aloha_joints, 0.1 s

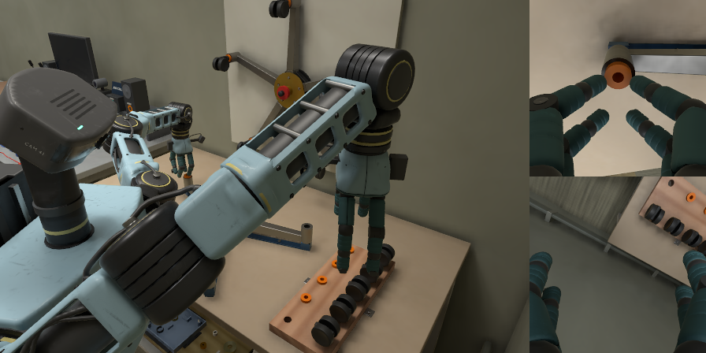R joints 131 -14 -102 26 -51 115 135, 473 35 398, 0 0 -100, 0 100 0, 112, tips 19 -66 131, 19 66 131, -19 66 131, -19 -66 131. L joints 72 135 -93 61 -74 86 -124, -60 744 108, -6 -4 -100, 66 -75 -1, 19, tips 18 18 131, 19 -17 131, -19 -16 131, -19 16 130. Torso joints 619. Base. Camera 409 -406 715, -13 88 -46, 99 14 -1
[1.255, 2.356, -1.624, 1.058, -1.288, 1.494, -2.163, 0.17, 0.018, 0.018, 0.131, 0.019, -0.017, 0.131, -0.019, -0.016, 0.131, -0.019, 0.016, 0.130, 2.285, -0.250, -1.783, 0.457, -0.894, 2.016, 2.359, 1.00, 0.019, -0.066, 0.131, 0.019, 0.066, 0.131, -0.019, 0.066, 0.131, -0.019, -0.066, 0.131, 0.619, 0.000, 0.000, 0.000]

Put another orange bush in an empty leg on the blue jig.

[1.232, 2.361, -1.562, 1.144, -1.293, 1.523, -2.025, 0.18, 0.018, 0.019, 0.131, 0.019, -0.018, 0.131, -0.019, -0.018, 0.131, -0.019, 0.018, 0.131, 2.284, -0.248, -1.783, 0.461, -0.894, 2.013, 2.360, 1.00, 0.019, -0.066, 0.131, 0.019, 0.066, 0.131, -0.019, 0.066, 0.131, -0.019, -0.066, 0.131, 0.620, 0.000, 0.000, 0.000]
